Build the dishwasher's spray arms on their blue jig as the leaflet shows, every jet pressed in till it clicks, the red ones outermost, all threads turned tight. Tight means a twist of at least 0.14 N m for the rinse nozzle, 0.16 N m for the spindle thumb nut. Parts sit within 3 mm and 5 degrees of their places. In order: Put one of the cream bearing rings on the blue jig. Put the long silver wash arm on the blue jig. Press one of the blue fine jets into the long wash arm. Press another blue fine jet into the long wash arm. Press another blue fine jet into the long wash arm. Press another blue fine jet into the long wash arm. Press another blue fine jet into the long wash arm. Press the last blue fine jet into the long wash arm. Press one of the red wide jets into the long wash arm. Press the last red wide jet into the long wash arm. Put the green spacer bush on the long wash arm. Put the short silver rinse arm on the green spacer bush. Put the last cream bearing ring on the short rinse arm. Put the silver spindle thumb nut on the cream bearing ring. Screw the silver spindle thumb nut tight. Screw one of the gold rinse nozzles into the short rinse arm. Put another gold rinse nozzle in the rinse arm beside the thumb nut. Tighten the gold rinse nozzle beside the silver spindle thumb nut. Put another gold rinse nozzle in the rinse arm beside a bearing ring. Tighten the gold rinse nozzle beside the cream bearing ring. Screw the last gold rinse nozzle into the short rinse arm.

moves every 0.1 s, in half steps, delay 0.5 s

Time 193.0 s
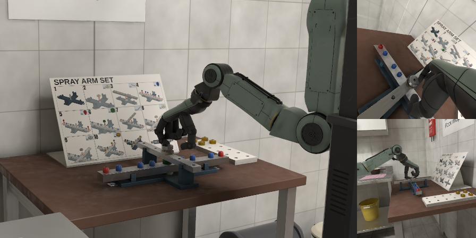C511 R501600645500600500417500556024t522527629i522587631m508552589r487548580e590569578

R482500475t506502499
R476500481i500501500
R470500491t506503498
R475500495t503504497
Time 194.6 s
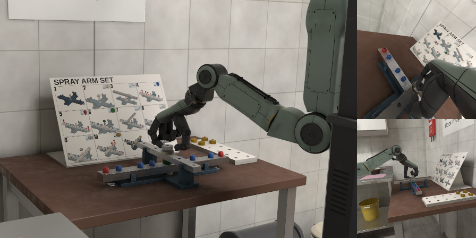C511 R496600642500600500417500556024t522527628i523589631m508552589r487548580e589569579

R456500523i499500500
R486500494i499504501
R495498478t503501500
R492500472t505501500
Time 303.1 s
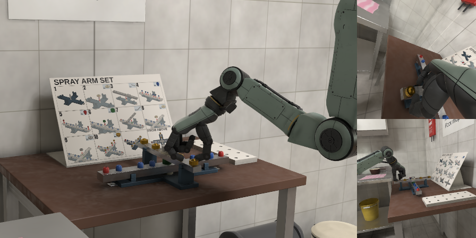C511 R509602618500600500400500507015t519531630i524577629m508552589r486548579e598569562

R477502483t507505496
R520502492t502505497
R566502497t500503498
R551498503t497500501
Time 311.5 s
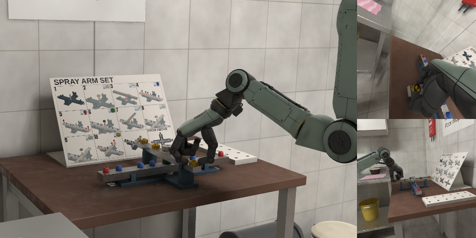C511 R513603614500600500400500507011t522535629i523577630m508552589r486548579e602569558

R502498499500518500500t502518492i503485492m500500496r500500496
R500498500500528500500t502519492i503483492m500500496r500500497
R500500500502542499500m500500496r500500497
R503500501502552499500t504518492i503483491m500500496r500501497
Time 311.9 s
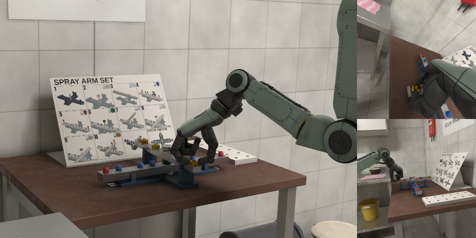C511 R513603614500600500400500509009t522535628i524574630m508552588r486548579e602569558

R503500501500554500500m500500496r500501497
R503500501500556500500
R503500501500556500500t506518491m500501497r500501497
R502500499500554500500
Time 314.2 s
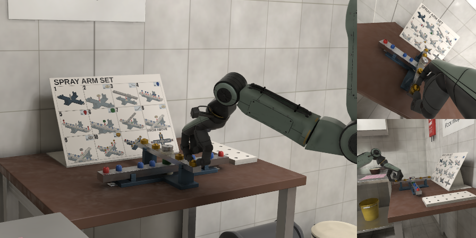C511 R514603614499600500453500588008t518537628i524574630m508554576r486552568e609569556

Rt499500500i500499500
Rt500499500i500501500
hold
R496502497499500498500t502499500i500501500
Rt501498500
Rt501494501i499505500m500500501r500500501
R499500498500500500500t503491500i498510499m500499506r500498505
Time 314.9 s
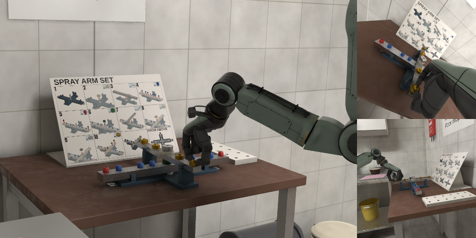C511 R514603614499600500456500590008t518537629i524574630m508554576r486552568e608569556

Rt504489500i499512499m500498509r500499506
R500500500t502490504i498511502m500498509r500499506
Rt497490510i498507507m499500507r500499506
Rt497491514i497510514r500498505
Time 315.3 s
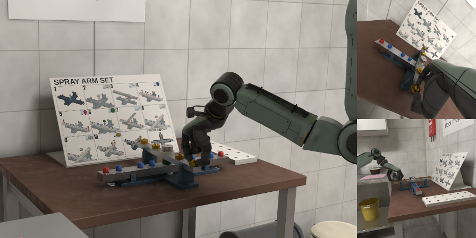C511 R514603614500600500457500590011t518535629i524576631m508554576r486552568e608569557

Rt499492514i498508516r500498504
Rt502497508i499510514m500500501
Ri499514509
Rt501499500i499519506
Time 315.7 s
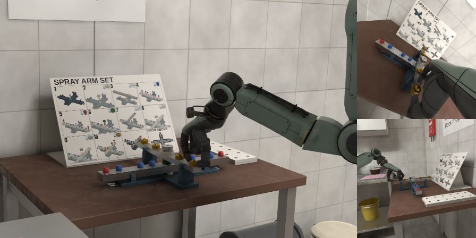C511 R514603613500600500457500590029t521523630i522588630m508552585r486551574e608569557

Rt500501500i499521504
Rt500499500i499523503
Rt500499500i499526501
Rt498498500i498528499
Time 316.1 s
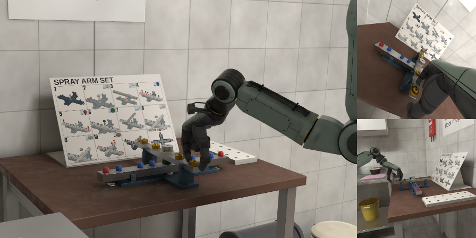C511 R513600613498600502457497590038t519512647i521586645m507552589r487548579e607569557

R500524504t499499500i498529498
R504502503i498525498
R513470495i499514498
R529434482i500506499
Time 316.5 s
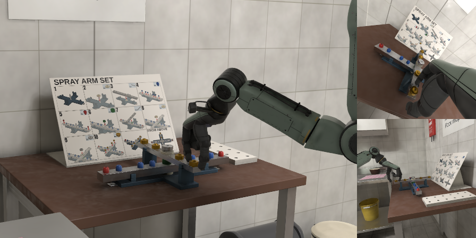C511 R513599613497600503456496590038t520513647i521587649m508552589r487548579e608569556

R542418469i500490500
R548418466i501484501
R540430472i501486500
R526450482i501493500
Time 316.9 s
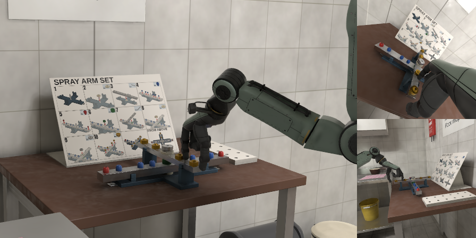C511 R514599613498600502456497590052t519512647i519612649m508552589r487548579e608569556

R514472488i500497500
R508488494
hold
Rt499500500
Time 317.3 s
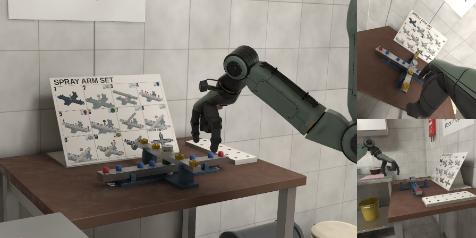C511 R522583608499600501457499590050t519511647i519608648m508552589r487548579e610569556

Rt500500501
Rt501500500
Rt501500500
hold
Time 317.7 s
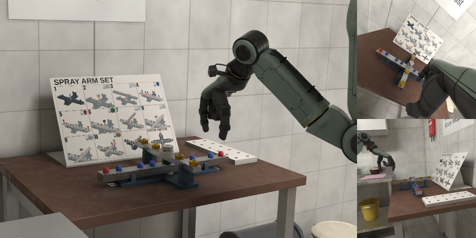C511 R526576605499600500457499590046t519511647i520601648m508552589r487548579e609569556

R500500500
hold
hold
hold
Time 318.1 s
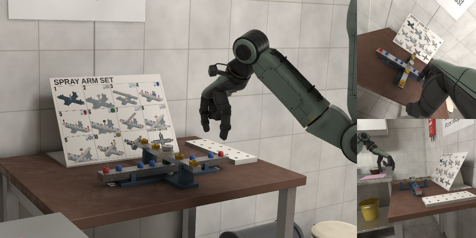C511 R526576605500600500457500590046t519511648i519601648m508552589r487548579e609569556

hold
hold
hold
hold
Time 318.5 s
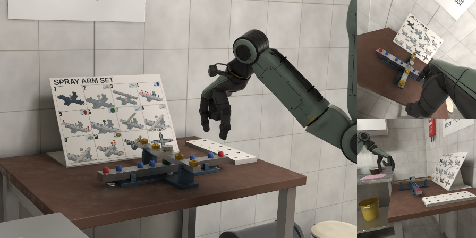C511 R526576605500600500457500590046t519511647i519601648m508552589r487548579e609569556

hold
hold
hold
hold
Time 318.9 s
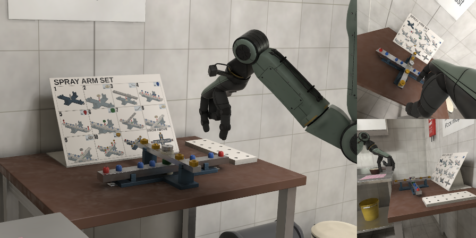C511 R526576605500600500457500590046t519511647i519601648m508552589r487548579e609569556

done
